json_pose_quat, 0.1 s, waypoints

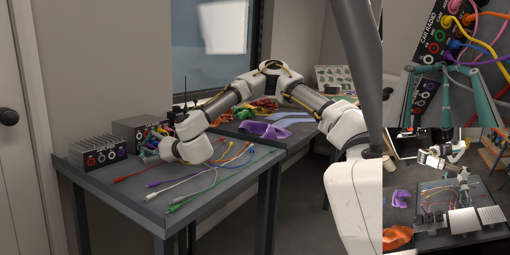R 825 -45 24, 96 -8 -27, -27 3 -96, 5, tips 0 -17 199, 4 3 199, -4 3 199. Base. Camera 88 523 357, 64 -72 -26, -75 -66 0
{"arm": {"position": [0.825, -0.045, 0.024], "rotation": [0.410, -0.538, 0.588, -0.443], "gripper": 0.005, "thumb": [0.000, -0.017, 0.199], "index": [0.004, 0.003, 0.199], "middle": [-0.004, 0.003, 0.199]}, "base": [0.000, 0.000, 0.000]}

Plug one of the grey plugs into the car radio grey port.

{"arm": {"position": [0.832, -0.046, 0.022], "rotation": [0.410, -0.539, 0.589, -0.442], "gripper": 0.008, "thumb": [0.000, -0.005, 0.195], "index": [-0.012, -0.007, 0.191], "middle": [0.011, -0.006, 0.191]}}
